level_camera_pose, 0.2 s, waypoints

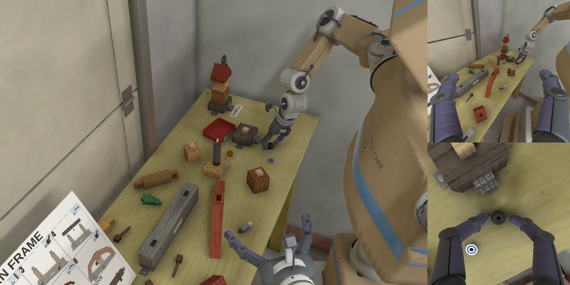R 232 1017 1194, -17 95 25, 83 0 56, 33, tips 0 -25 146, 0 24 146. L 118 646 516, -17 22 96, 97 -12 20, 126, tips 0 75 146, 0 -74 147. Base. Camera 1035, 2 65 76, 100 -3 0
R558754548483595525583500556033t500500500i500500500 L530662379483522596597488520126t500500500i500500500 B500500500

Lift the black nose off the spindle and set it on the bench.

R558750548482595525582500557039t500497500i500503500
